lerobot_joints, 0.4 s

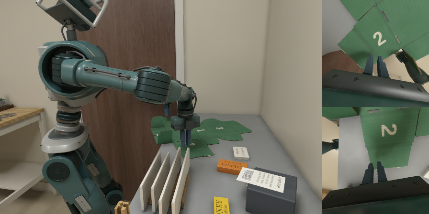R joints 81 41 -101 99 80 -75 -36, 453 -175 51, 0 -1 -100, 99 12 0, 12. L joints 49 45 -55 97 63 -96 -8, 467 254 54, 0 0 -100, -76 -65 0, 12. Torso joints 448. Base. Camera 219 -963 434, 16 95 -26, 98 -18 -4
{"right_j1.pos": 81.2, "right_j2.pos": 40.6, "right_j3.pos": -101.0, "right_j4.pos": 99.5, "right_j5.pos": 80.1, "right_j6.pos": -75.0, "right_j7.pos": -36.1, "right_grip.pos": 11, "left_j1.pos": 48.9, "left_j2.pos": 45.3, "left_j3.pos": -55.2, "left_j4.pos": 96.8, "left_j5.pos": 62.9, "left_j6.pos": -95.9, "left_j7.pos": -8.1, "left_grip.pos": 11, "t1.pos": 448.1, "forward.pos": 0.0, "left.pos": 0.0, "turn_left.pos": 0.0}

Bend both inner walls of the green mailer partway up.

{"right_j1.pos": 82.7, "right_j2.pos": 44.6, "right_j3.pos": -101.4, "right_j4.pos": 90.1, "right_j5.pos": 84.3, "right_j6.pos": -73.8, "right_j7.pos": -58.1, "right_grip.pos": 11, "left_j1.pos": 46.8, "left_j2.pos": 45.2, "left_j3.pos": -49.4, "left_j4.pos": 92.1, "left_j5.pos": 61.1, "left_j6.pos": -96.9, "left_j7.pos": 31.8, "left_grip.pos": 11, "t1.pos": 447.8, "forward.pos": 0.0, "left.pos": 0.0, "turn_left.pos": 0.0}
